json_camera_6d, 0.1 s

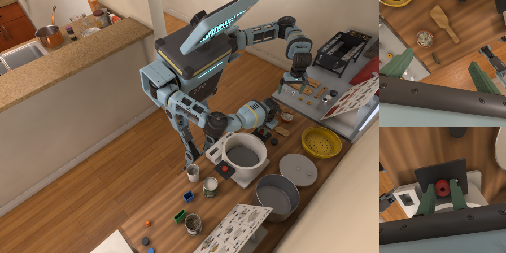R 413 29 1273, 7 61 79, 69 54 -48, 27. L 558 -194 1245, 7 62 78, -100 1 8, 105. Base. Camera 1209, -7 -61 -79
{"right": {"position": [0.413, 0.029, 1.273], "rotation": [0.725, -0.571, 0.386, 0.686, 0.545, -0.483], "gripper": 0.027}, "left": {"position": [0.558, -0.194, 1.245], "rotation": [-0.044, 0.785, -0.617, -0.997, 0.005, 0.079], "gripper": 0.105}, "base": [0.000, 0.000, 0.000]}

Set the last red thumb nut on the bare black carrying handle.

{"right": {"position": [0.414, 0.032, 1.277], "rotation": [0.725, -0.570, 0.386, 0.686, 0.545, -0.483], "gripper": 0.000}, "left": {"position": [0.558, -0.194, 1.245], "rotation": [-0.044, 0.785, -0.617, -0.997, 0.005, 0.078], "gripper": 0.105}, "base": [0.000, 0.000, 0.000]}
